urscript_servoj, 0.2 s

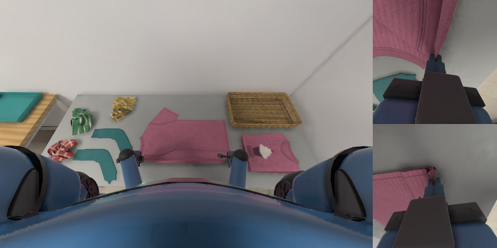R joints 20 -22 107 2 -79 70, 305 -289 826, 12 0 -99, -99 0 -12, 5. L joints 27 -20 106 3 -80 -117, 308 318 827, 12 0 -99, -99 0 -12, 4. Torso joints 798. Base. Head 0 60. Camera 97 0 1707, 50 0 -87, 0 -100 0
servoj([0.3486, -0.3838, 1.8677, 0.0361, -1.3717, 1.2188]) # right
rq_move(242) # right
servoj([0.4711, -0.3458, 1.8451, 0.0541, -1.3939, -2.0488]) # left
rq_move(244) # left
set_torso([0.798])
set_base([0.000, 0.000, 0.0000])
set_head([0.0022, 1.0479])

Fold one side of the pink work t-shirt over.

servoj([0.3467, -0.3858, 1.8656, 0.0316, -1.3724, 1.2213]) # right
rq_move(255) # right
servoj([0.4704, -0.3452, 1.8433, 0.0505, -1.3975, -2.0475]) # left
rq_move(255) # left
set_base([0.000, 0.000, -0.0002])
